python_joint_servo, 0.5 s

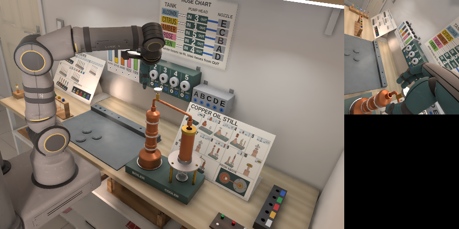R joints 13 -7 -26 93 34 87 -78, 364 -124 1226, 0 3 -100, 77 64 2, 41, tips 13 12 104, 21 66 105, 5 66 106. Torso joints 573. Base. Camera -289 -685 1590, 73 48 -49, 59 -80 9
arm.servo_j([0.225, -0.128, -0.450, 1.619, 0.598, 1.524, -1.356])
arm.gripper.move(0.041)
arm.move_thumb(0.013, 0.012, 0.104)
arm.move_index(0.021, 0.066, 0.105)
arm.move_middle(0.005, 0.066, 0.106)
torso.move(0.573)
base.move(0.000, 0.000, 0.000)

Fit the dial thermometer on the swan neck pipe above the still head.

finish()
